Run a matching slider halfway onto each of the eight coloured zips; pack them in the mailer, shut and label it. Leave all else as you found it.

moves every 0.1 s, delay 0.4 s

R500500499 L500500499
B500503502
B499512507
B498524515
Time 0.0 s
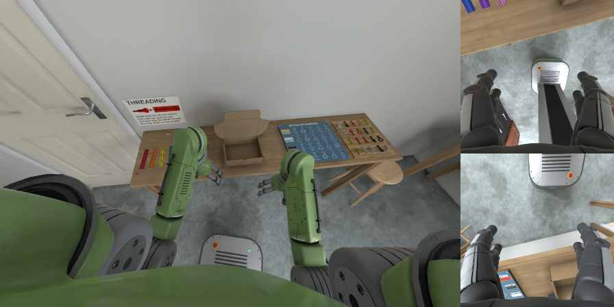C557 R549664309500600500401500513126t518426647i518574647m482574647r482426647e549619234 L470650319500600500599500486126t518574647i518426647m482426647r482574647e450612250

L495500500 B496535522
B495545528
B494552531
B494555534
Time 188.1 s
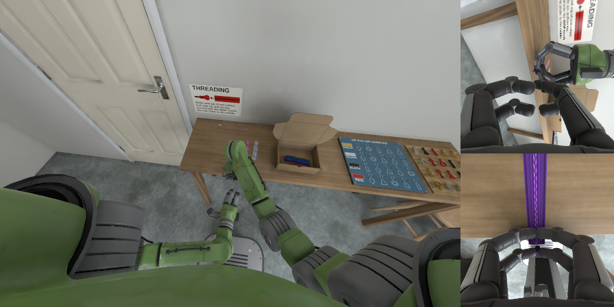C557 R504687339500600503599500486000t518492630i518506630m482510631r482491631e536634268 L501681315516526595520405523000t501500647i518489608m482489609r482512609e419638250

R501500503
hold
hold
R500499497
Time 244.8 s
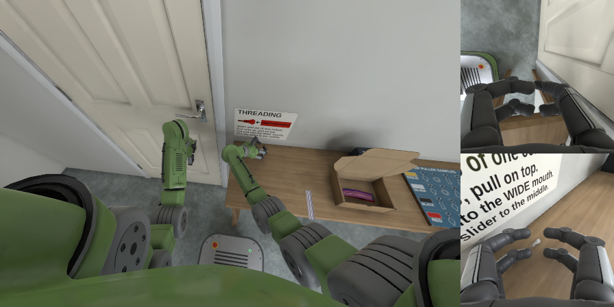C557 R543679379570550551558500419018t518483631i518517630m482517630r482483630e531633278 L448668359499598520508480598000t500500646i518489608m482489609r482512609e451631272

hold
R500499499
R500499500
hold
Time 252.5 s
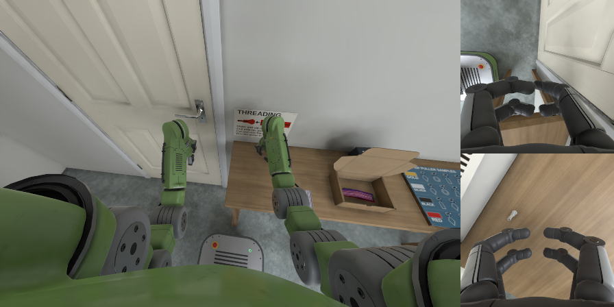C557 R548680367513598511560501420018t518483631i518517630m482517631r482483631e545628284 L448668359498598521508480598000t500500646i518489608m482489609r482512609e451631272

R498501511521497475500
R498501510518498477500
R498501508515499481500
R499500505511499487500
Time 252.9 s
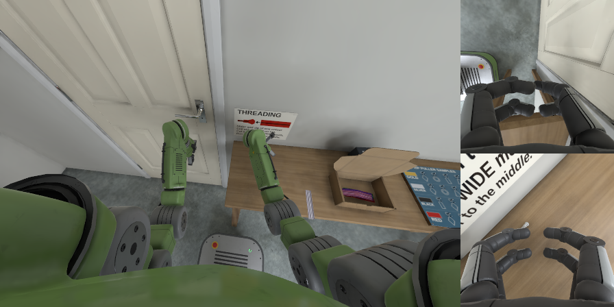C557 R548679373546580539563502422018t518483631i518517630m482517631r482483631e539634275 L448668359499598521508480598000t500500646i518489608m482489609r482512609e451631273

R500501502506499492500
R500500501503499496500
hold
hold
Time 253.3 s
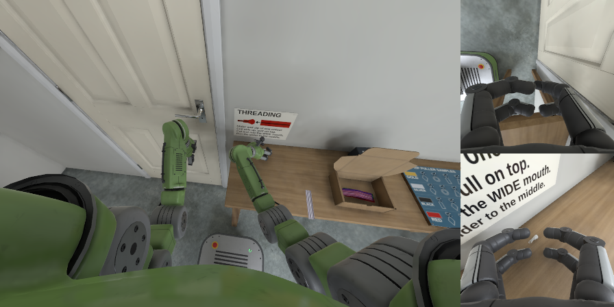C557 R547679378564554555565501424018t518483631i518517630m482517631r482483631e536636272 L448668359499598521508480598000t500500646i518489608m482489609r482512609e451631273

R501499499
hold
hold
R501499499
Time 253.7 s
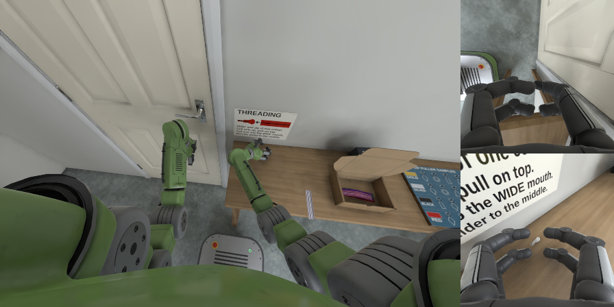C557 R547679378565550557566500424018t518483631i518517630m482517631r482483631e536636272 L448668359499598521508480598000t500500646i518489608m482489609r482512609e451631273

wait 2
R506503503
R511507508
R511507508
R508505506
R506504504
R505503502
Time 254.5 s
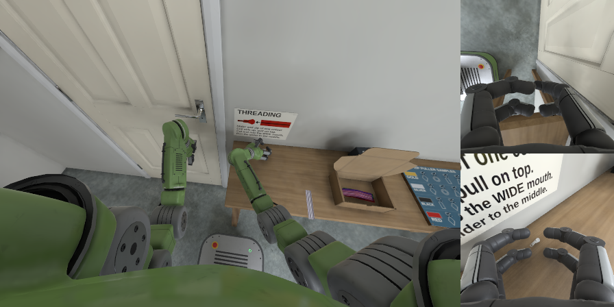C557 R549680380565550557565500424018t518483631i518517630m482517631r482483631e536636274 L448668359499598521508480598000t500500646i518489608m482489609r482512609e451631273

hold
hold
Rt500502500i500497500m500498501r500502501
Rt500504500i500495500m500496501r500504501
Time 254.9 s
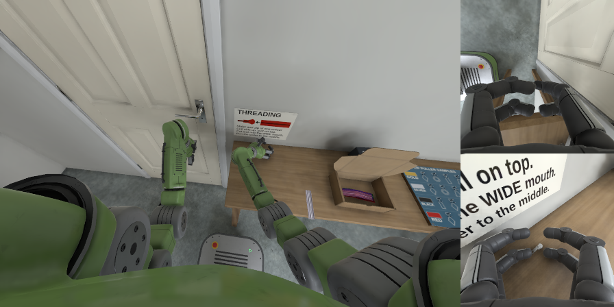C557 R552682383565550557565500424018t518483631i518517630m482516630r482483630e536635276 L448668359499598521508480598000t500500646i518489608m482489609r482512609e451631273

Rt500504500r500504501
Rt500504500i500495500m500495500r500505500
Rt500504500i500495500m500495500r500505500
Ri500495500m500495500r500505500
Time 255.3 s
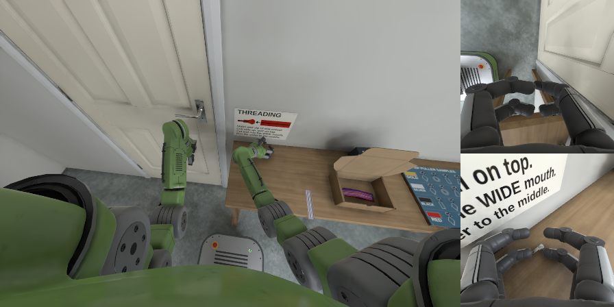C557 R552682383565550557565500424016t518484631i518516630m482516630r482484630e537635276 L448668359499598521508480598000t500500646i518489608m482489609r482512609e451631273

Rt500504500i500495500m500495500r500505500
Rt500504500i500495500m500495500r500505500
Rt500504500m500495500r500505500
Rt500504500
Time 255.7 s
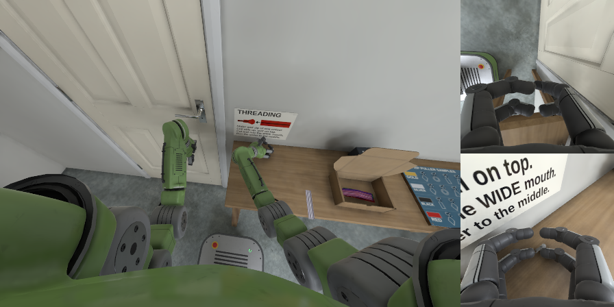C557 R552682383565550557565501424005t518489631i518510631m482511631r482489631e537635276 L448668359499598521508480598000t500500646i518489608m482489609r482512609e451631273

Rt500502498i500496498m500496498r500504498
Rt500502498i500495498r500504498
Rt500502498m500496498r500505498
Ri500495498m500496498
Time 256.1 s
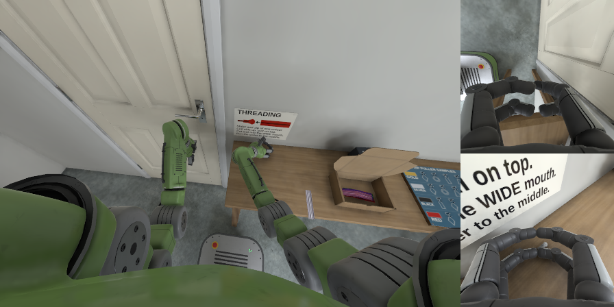C557 R552682383565550557566501424000t518493631i518506631m482506631r482493631e537635276 L448668359499598521508480598000t500500646i518489608m482489609r482512609e451631273

R501502498r500504498
R501499499
Rr500504498
Ri500496498
Rt500502498
Ri500497497m500497498r500503498
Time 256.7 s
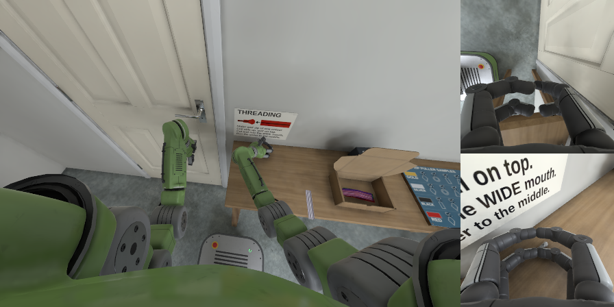C557 R553682383565550557565500424000t518493631i518505631m482506631r482494631e537635276 L448668359499598521508480598000t500500646i518489608m482489609r482512609e451631273

Rt500500498i500500498m500499498r500501498
Rt500494499i500507499m500506499r500494499
Rt500490500i500512500m500511500r500489500
Rt500491501i500512501m500511501
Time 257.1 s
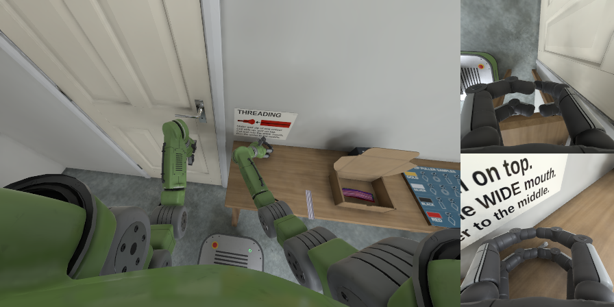C557 R553682383565550557565500424000t518493631i518505631m482506631r482494631e537635276 L448668359499598521508480598000t500500646i518489608m482489609r482512609e451631273

Ri500508501m500507501
Ri500503500
hold
R500500499t500501500i500499500
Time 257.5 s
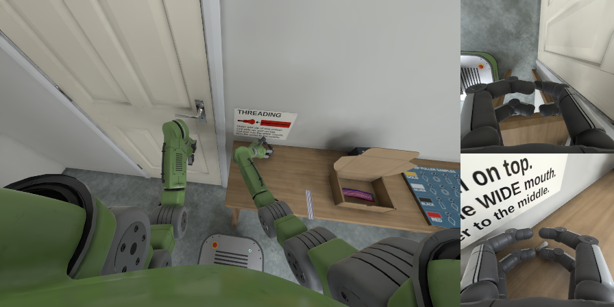C557 R553682383565550557565500424015t518484630i518515630m482515630r482485630e537635276 L448668359499598521508480598000t500500646i518489608m482489609r482512609e451631273

hold
Rm500499500
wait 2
R495497494
R490494489
R490491489
R491491490
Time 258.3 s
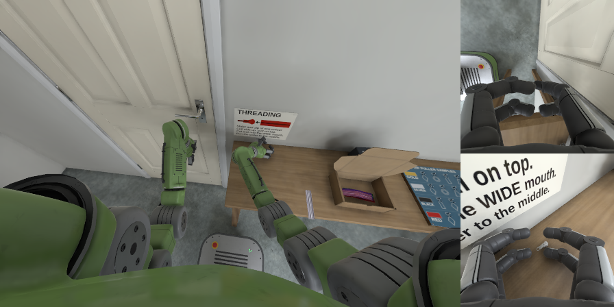C557 R552682383565550557565500424018t518483631i518517631m482517631r482483631e536635276 L448668359499598521508480598000t500500646i518489608m482489609r482512609e451631273

R495494494
hold
hold
hold
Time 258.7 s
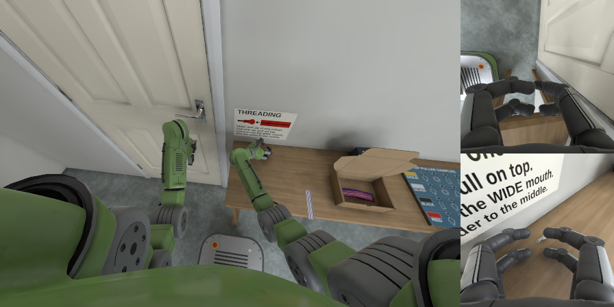C557 R548679379565550557566501425018t518483631i518517631m482517631r482483631e536636272 L448668359499598521508480598000t500500646i518489608m482489609r482512609e451631273

R500500500500501499500
R499499500500502499500
hold
hold
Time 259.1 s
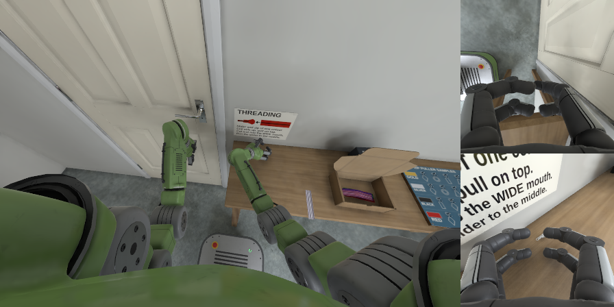C557 R548679378565550557566500424018t518483631i518517631m482517631r482483631e536636272 L448668359499598521508480598000t500500646i518489608m482489609r482512609e451631273

hold
R505499501499493501500t500503500i500497500m500497500r500503500
R509498504499485501500t500505500i500495500m500495500r500505500
R512497505499480501500i500495500m500495500r500505500
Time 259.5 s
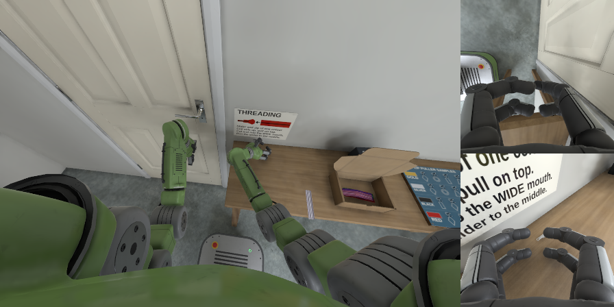C557 R547679379567550556564500423018t518483631i518517631m482517631r482483631e535636273 L448668359499598521508480598000t500500646i518489608m482489609r482512609e451631273

R512496506500478501500t500504500i500495500m500495500r500505500
R512496506501478501500t500501500i500499500m500499500r500501500
R512497506501478500500t500502498i500494497m500494497r500506497
R511498508502481499500t500501500i500499500m500499500r500502500
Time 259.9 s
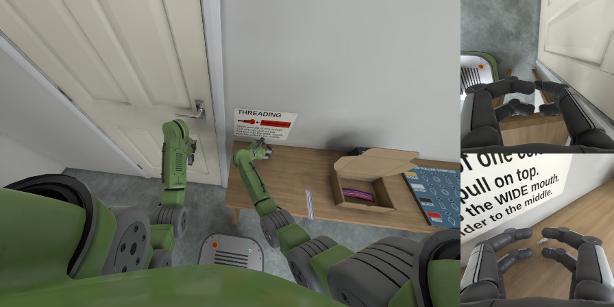C557 R550679381555552566577499437010t518487631i518513631m482513631r482487631e540639266 L448668359499598521508480598000t500500646i518489608m482489609r482512609e451631273

R509500509502485500500t500502499i500496498m500496498r500504498
R507502510501492500500t500506497i500491495m500491495r500509495
R505506509t500500501i500501501m500501501r500499501
R502509505
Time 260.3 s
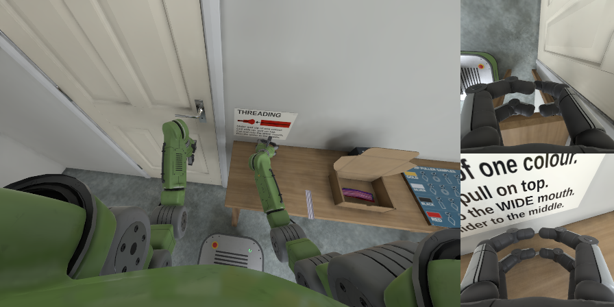C557 R554678385531551580593500464003t518490630i518508629m482508629r482491629e546641258 L448668359499598521508480598000t500500646i518489608m482489609r482512609e451631273

R500510500
R499506494
R498501491
R497500489
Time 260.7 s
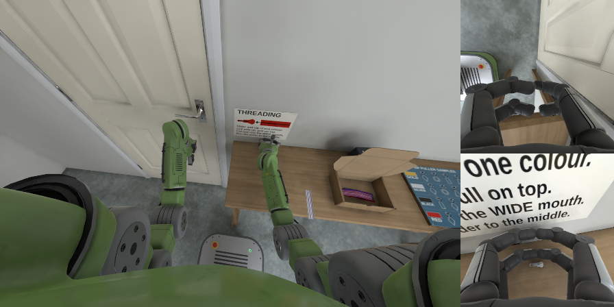C557 R556680389526550583596500471001t518491630i518507630m482508630r482492630e547641260 L448668359498598521508480598000t500500646i518489608m482489609r482512609e451631273

R497500488
R497499488
R497499489
R497500488
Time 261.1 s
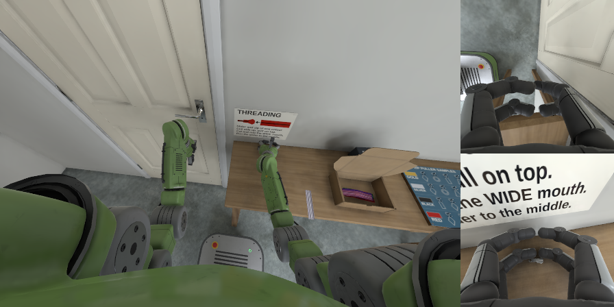C557 R555682385526550582596500470003t518490631i518509630m482509631r482491631e547642258 L448668359499598521508480598000t500500646i518489608m482489609r482512609e451631273

R497499488
R497497490
R498494493
R499490498
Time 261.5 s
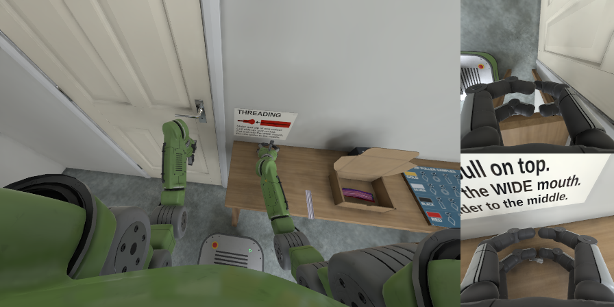C557 R554682381526550583596500471003t518490631i518509630m482509631r482491631e548642253 L448668359499598521508480598000t500500646i518489608m482489609r482512609e451631273

R500488501500500501500t500498500i500503500m500503500r500497500
R501493500499502504500t500493500i500508500m500508500r500492500
R502497498497504508500r500493500
R502498497494508515500
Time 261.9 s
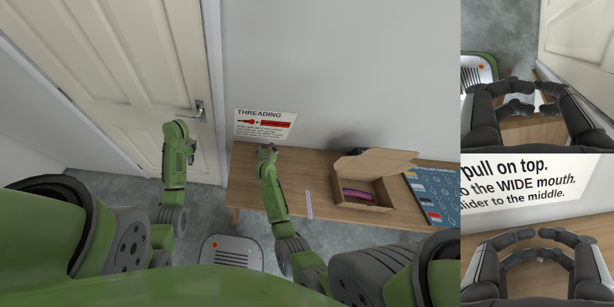C557 R553680378526550583596500470003t518490631i518509630m482509631r482491631e548643250 L448668359499598521508480598000t500500646i518489608m482489609r482512609e451631273

R503499496492512520500
R502499495490515522500
R502500495489517523500
R503498495489519522500
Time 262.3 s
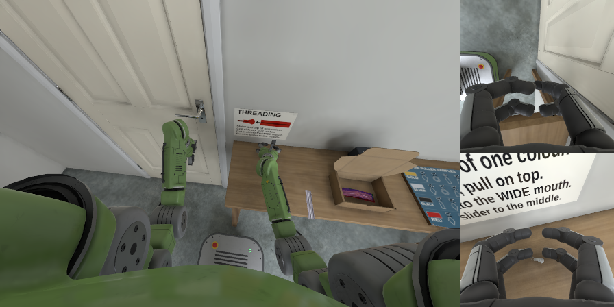C557 R553678378524558578593511464017t518484631i518516630m482516631r482484631e548642252 L448668359499598521508480598000t500500646i518489608m482489609r482512609e451631273

R503499495488520521500
R502499495487521519500
R503499495487522518500
R503499495487523517500
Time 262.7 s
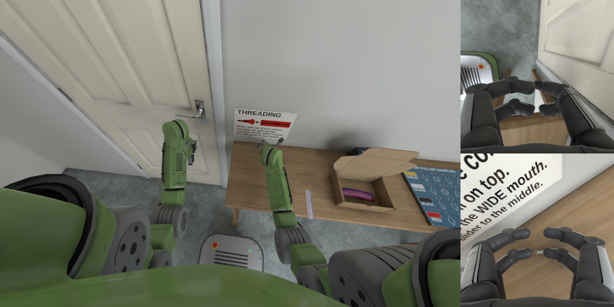C557 R554679375519576562572532439018t518483631i518517631m482517631r482483631e548639259 L448668359499598521508480598000t500500646i518489608m482489609r482512609e451631273

R503500495486523515500
R502500495486524514500
R503499495485525512500
R503499495485525511500
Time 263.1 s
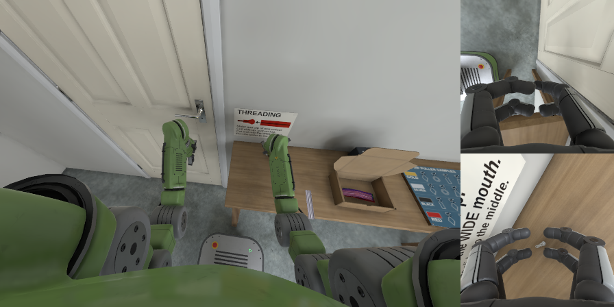C557 R555679373513590541537534414018t518483631i518517631m482517631r482483631e549634271 L448668359499598521508480598000t500500646i518489608m482489609r482512609e451631273

R503500496486524509500
R502500496488519506500
R501499496490514504500
R501499497494510502500
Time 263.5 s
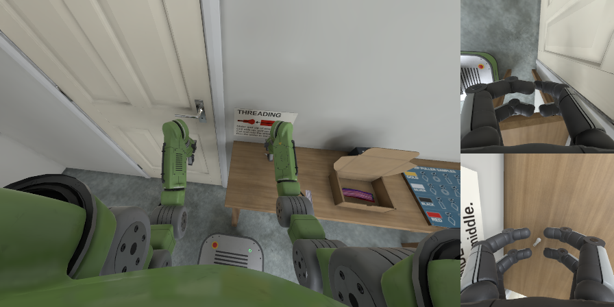C557 R556679370505598517497517401018t518483631i518517631m482517631r482483631e551628283 L448668359498598521508480598000t500500646i518489608m482489609r482512609e451631273

R501499498497506501500
R501500498498502501500
hold
hold
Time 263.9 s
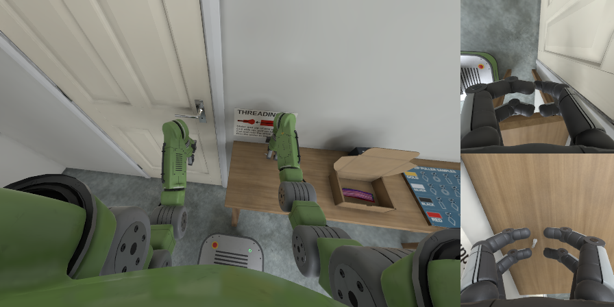C557 R556680369501600501473501404018t518483631i518517631m482517631r482483631e552622291 L448668359498598521508480598000t500500646i518489608m482489609r482512609e451631272

hold
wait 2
R499500499
hold
hold
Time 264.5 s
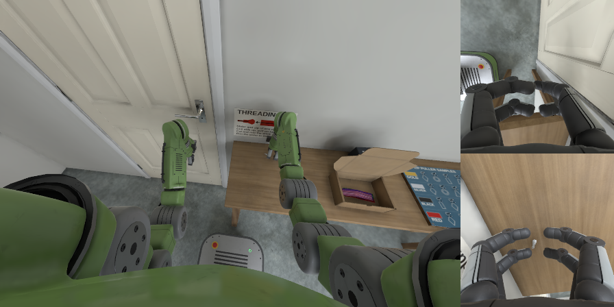C557 R557680368500600499471499404018t518483631i518517631m482517631r482483631e552622292 L448668359498598521508480598000t500500646i518489608m482489609r482512609e451631272

hold
R499503500500506500500
R499507500500512500500
R498508500501514500500
R498508500501514500500
R499508500500511499500
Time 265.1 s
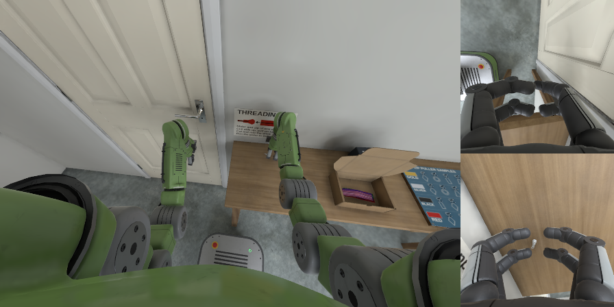C557 R556680369500600500470499405018t518483631i518517631m482517631r482483631e552622292 L448668359499598521508480598000t500500646i518489608m482489609r482512609e451631272

R499506500500507500500
R499505500500504500500
R500505499
R500503499
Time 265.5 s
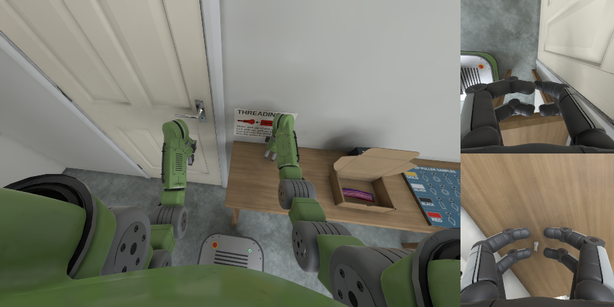C557 R556685369500600500449500414018t518483631i518517631m482517631r482483631e552623292 L448668359498598521508480598000t500500646i518489608m482489609r482512609e451631272

hold
hold
Rt500504500i500497500m500497500r500503500
Rt500506500i500495500m500495500r500505500
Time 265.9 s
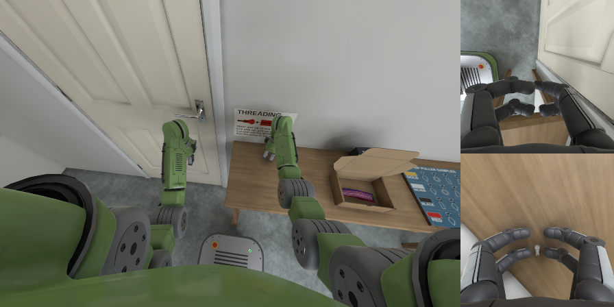C557 R555687369500600499446500416018t518483631i518517631m482517631r482483631e552623292 L448668359498598521508480598000t500500646i518489608m482489609r482512609e451631272

Rm500495500r500505500
Rt500504500i500495500m500495500r500505500
Rt500503500i500495500m500495500r500505500
Rt500503500i500495500m500495500r500505500
Rt500504500i500495500m500495500r500505500
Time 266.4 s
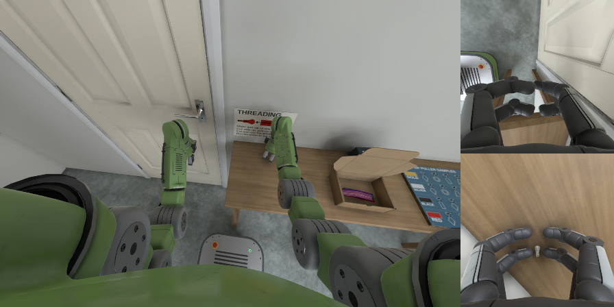C557 R555687369500600500446500416011t518488631i518514631m482514631r482486631e552623292 L448668359499598521508480598000t500500646i518489608m482489609r482512609e451631272

Rt500504500i500495500m500499500r500501500
Rt500500499i500499500m500498499r500502499
Rt500502498i500495497m500493496r500507496
Rt500500498i500498497m500496497r500504497
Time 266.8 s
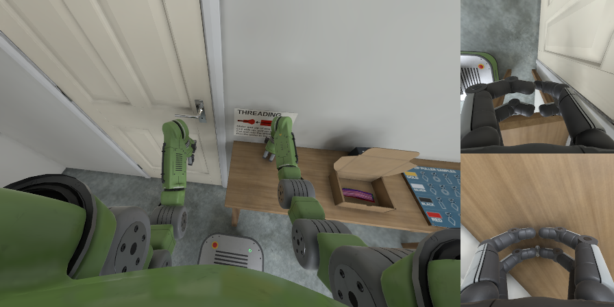C557 R555687369500600500447500416001t518491631i518509631m482509631r482491631e552623292 L448668359499598521508480598000t500500646i518489608m482489609r482512609e451631272

Rt500502498i500496497m500494496r500506496
Rt500500499i500499499m500496498r500504498
R500498499
R500493499
R499487498501498500500
R493486496501491500500
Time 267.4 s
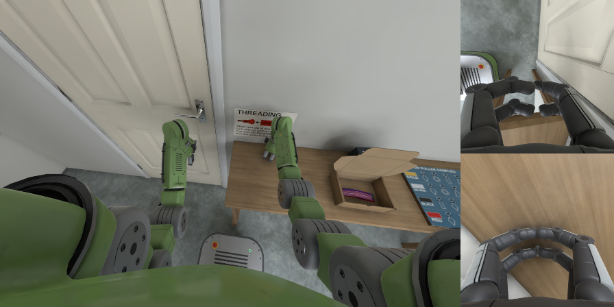C557 R555687369500600500447500416000t518493630i518506629m482509631r482491631e552623292 L448668359499598521508480598000t500500646i518489608m482489609r482512609e451631272

R485489493500482500500
R478493491500473500500
R473497489500467500500
R472499488500466500500
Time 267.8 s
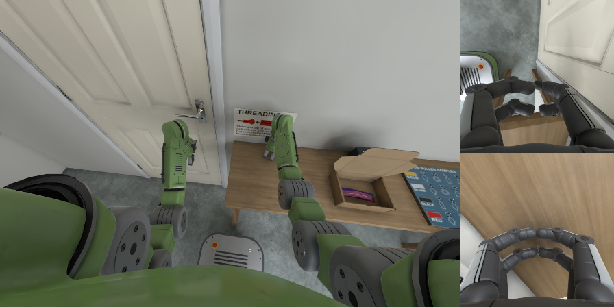C557 R554683369500600500452501412000t518492630i518506630m482509631r482491631e551623291 L448668359498598521508480598000t500500646i518489608m482489609r482512609e451631272

R472499488501465500500
R472499488501465500500
R472498487500465499500
R472498488500465499500
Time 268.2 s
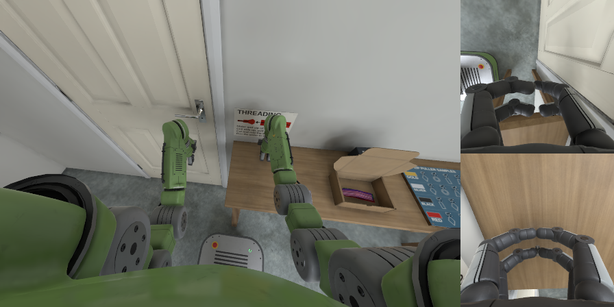C557 R543681365500600501496501400000t518492630i518506630m482509631r482491631e547624287 L448668359499598521508480598000t500500646i518489608m482489609r482512609e451631273

R472499488501465500500
R472499488500466500500
R472499488500466499500
R473498489501466499500
